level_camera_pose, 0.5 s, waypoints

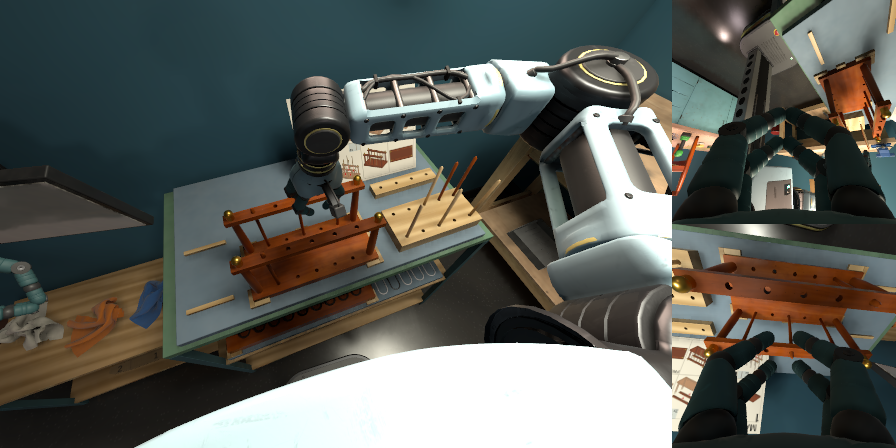R -43 395 316, -11 97 21, -89 0 -45, 18, tips 19 -17 131, 19 17 131, -19 17 131, -19 -16 131. L -448 369 104, 60 79 -14, 23 0 97, 0, tips 19 8 130, 19 -5 130, -19 -7 131, -19 6 130. Base. Head -16 57. Camera 1472, 0 84 55, 100 0 0
R489599329489597521411500455018t500500500i500500500m500500500r500500500 L388592276560579486523500597000t500500500i500500500m500500500r500500500 B500500500 E500500

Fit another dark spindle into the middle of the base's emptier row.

R535599355499597523401501488018t500499500 L388592276559579486524500597000t500498499i500504499m500504499r500497499
